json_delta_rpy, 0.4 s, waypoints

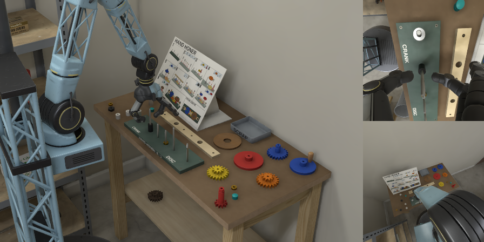R 463 113 79, 5 1 -100, 100 3 5, 39, tips 0 -34 158, 30 113 166, 0 28 160, -30 112 167. Base. Camera -332 -1745 1321, 39 76 -53, 89 -46 0

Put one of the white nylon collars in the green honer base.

{"arm": {"position": {"x": -10.5, "y": 76.6, "z": 41.8}, "rotation": {"roll": -0.1, "pitch": -0.3, "yaw": 16.9}, "grip": 0.25, "thumb": {"thumb_x": 0.0, "thumb_y": 1.8, "thumb_z": -0.9}, "index": {"index_x": 0.0, "index_y": 11.6, "index_z": -8.8}, "middle": {"middle_x": 0.0, "middle_y": 1.4, "middle_z": -0.1}, "ring": {"ring_x": 0.0, "ring_y": 12.0, "ring_z": -9.2}}, "base": {"forward": 0.2, "left": 0.0, "turn_left": 0.0}}
